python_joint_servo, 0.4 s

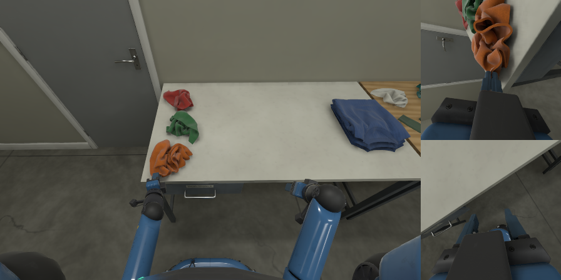R joints 27 -15 134 9 -91 -3, 396 -338 961, 47 -7 -88, -34 -93 -11, 61. L joints -2 -18 100 -37 -23 -49, 507 253 865, 88 20 -43, -42 -10 -90, 3. Torso joints 735. Base. Head 0 52. Camera 105 0 1654, 62 0 -79, 0 -100 0
right.servo_j([0.469, -0.267, 2.332, 0.149, -1.595, -0.052])
right.gripper.move(0.061)
left.servo_j([-0.034, -0.317, 1.749, -0.644, -0.397, -0.849])
left.gripper.move(0.003)
torso.move(0.735)
base.move(0.000, 0.000, 0.000)
head.move(-0.002, 0.907)

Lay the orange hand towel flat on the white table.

left.servo_j([-0.029, -0.312, 1.962, -0.300, -0.607, -1.231])
left.gripper.move(0.000)
